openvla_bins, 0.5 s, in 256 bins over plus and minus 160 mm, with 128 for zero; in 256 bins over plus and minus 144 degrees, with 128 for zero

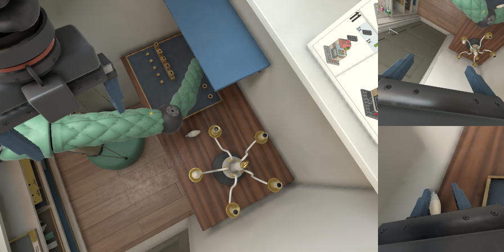R 230 -279 1241, 80 45 39, -52 85 9, 46. L -152 0 287, -5 51 86, 77 -53 36, 110. Base. Camera 1215, 2 -24 -97

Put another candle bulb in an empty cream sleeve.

138 107 139 128 128 128 106 128 127 128 128 128 128 255 128 128 128
